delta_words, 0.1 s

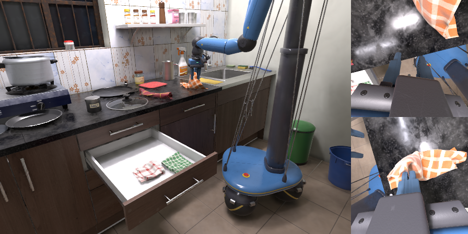R 132 262 1545, -24 90 -35, -58 16 80, 2. L 123 276 1398, -7 99 13, 97 3 24, 34. Base. Camera 1182, -1 37 93, 100 4 0

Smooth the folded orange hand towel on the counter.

R left 3 down 5 away 5 tipnear 2 ccw 2 tipleft 1 close 1 L right 8 down 3 away 3 ccw 7 tipright 1 B500500500
